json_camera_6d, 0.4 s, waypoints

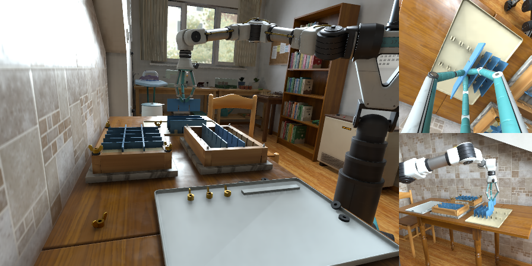R -79 -168 1166, -5 97 26, 26 26 -93, 6, tips 0 -7 199, 10 5 199, -9 6 199. Base. Camera 288, 5 -96 -26
{"arm": {"position": [-0.079, -0.168, 1.166], "rotation": [0.964, -0.020, 0.264, 0.260, 0.259, -0.930], "gripper": 0.006, "thumb": [0.000, -0.007, 0.199], "index": [0.010, 0.005, 0.199], "middle": [-0.009, 0.006, 0.199]}, "base": [0.000, 0.000, 0.000]}

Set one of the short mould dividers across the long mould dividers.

{"arm": {"position": [-0.015, -0.144, 1.008], "rotation": [0.964, -0.025, 0.264, 0.262, 0.259, -0.930], "gripper": 0.000, "thumb": [0.000, 0.001, 0.197], "index": [0.007, -0.001, 0.197], "middle": [-0.006, -0.001, 0.198]}, "base": [0.000, 0.000, 0.000]}
